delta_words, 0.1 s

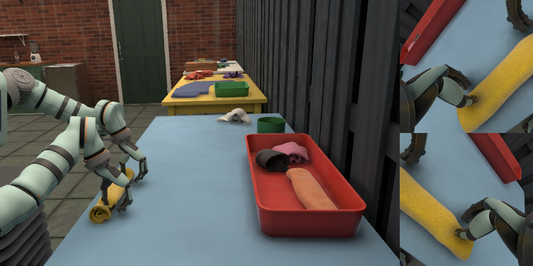R -234 399 727, -26 97 1, 96 26 -5, 25, tips 13 20 105, 18 57 105, 3 57 105. L -226 399 896, -26 97 1, -96 -26 4, 25, tips 13 -21 104, 18 -58 105, 3 -58 105. Base. Camera 425, -1 29 96, 100 4 0

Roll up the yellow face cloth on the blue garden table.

R up 2 tipright 1 close 4t500504500i500500500m500500500 L up 3 away 1 tipaway 0 close 1t500500500i500500500m500500500
